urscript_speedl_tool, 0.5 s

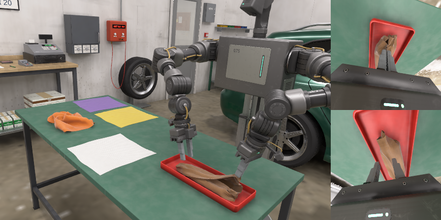R 111 497 936, 19 96 -20, 73 0 69, 35. L 292 493 812, -26 96 8, -71 -14 -69, 2. Base. Camera 1389, 2 31 95, 100 -5 0

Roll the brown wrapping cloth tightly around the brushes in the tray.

speedl(in_tool([0.001, -0.003, 0.004, 0.01, 0.01, 0.00]), a=5) # right
rq_move(175) # right
speedl(in_tool([-0.001, -0.002, 0.000, -0.01, -0.01, 0.01]), a=5) # left
rq_move(255) # left
set_base([0.000, 0.000, 0.000])
